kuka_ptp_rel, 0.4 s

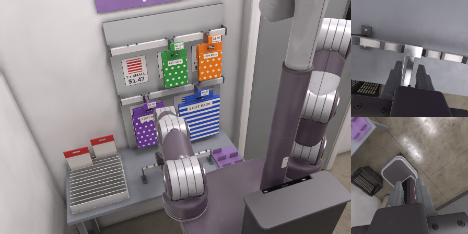R joints 45 -5 16 126 0 42 -15, 245 -375 484, 0 -1 -100, -50 -87 0, 26. L joints -7 80 19 57 -8 11 14, 557 138 91, 22 0 -98, 0 -100 0, 28. Torso joints 853. Base. Camera -439 332 1184, 77 -20 -61, -30 -95 -6

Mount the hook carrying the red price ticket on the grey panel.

L: PTP_REL {A1 0.06, A2 1.89, A3 -0.49, A4 -1.55, A5 0.12, A6 0.14, A7 -0.18}
